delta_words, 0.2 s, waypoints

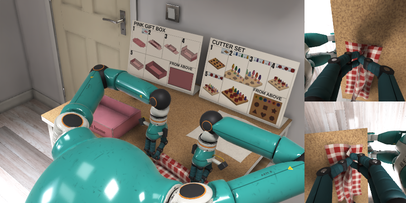R 155 837 828, -11 99 -12, -67 -17 -72, 0, tips 0 -15 143, 12 -5 144, -12 -6 143. L 12 839 973, -7 99 -7, 67 10 73, 0, tips 0 16 143, 12 2 144, -12 5 144. Base. Camera 897, 0 53 85, 100 0 0

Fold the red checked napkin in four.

R left 7 down 12 near 8 tipnear 1 tipleft 1t500519491i500486491m500487492 L left 7 down 12 near 7 tipleft 1t500481491i500515491m500513492 B500500500
